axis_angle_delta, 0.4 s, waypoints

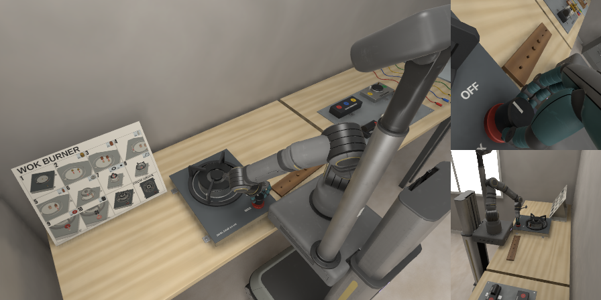R 222 191 84, -1 0 -100, 8 -100 0, 31, tips 13 16 105, 20 60 105, 5 59 105. Base. Camera -227 626 938, 59 -39 -71, -55 -83 -1

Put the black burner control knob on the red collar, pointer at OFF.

position: 0.0 0.0 -0.8; rotation: 0.16 -0.42 -0.89 0.5; gripper: 1.6; thumb: 0.1 1.7 -0.3; index: -0.1 -0.9 -0.2; middle: 0.0 -0.7 -0.2
base: 0.0 0.0 0.0
